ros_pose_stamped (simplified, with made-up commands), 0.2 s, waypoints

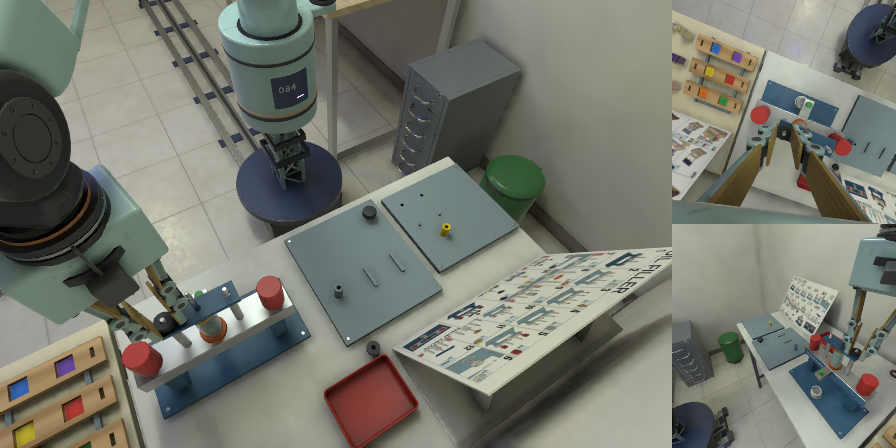R 840 -525 245, 0 0 -100, -24 97 0, 26. Base. Camera 1126 -412 764, -48 28 -83, 51 86 0
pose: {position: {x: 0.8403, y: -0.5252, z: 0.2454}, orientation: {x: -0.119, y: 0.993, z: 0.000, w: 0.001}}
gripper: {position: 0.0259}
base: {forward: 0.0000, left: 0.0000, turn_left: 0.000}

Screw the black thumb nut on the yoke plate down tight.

pose: {position: {x: 0.8404, y: -0.5250, z: 0.2463}, orientation: {x: -0.046, y: 0.999, z: 0.000, w: 0.001}}
gripper: {position: 0.0154}
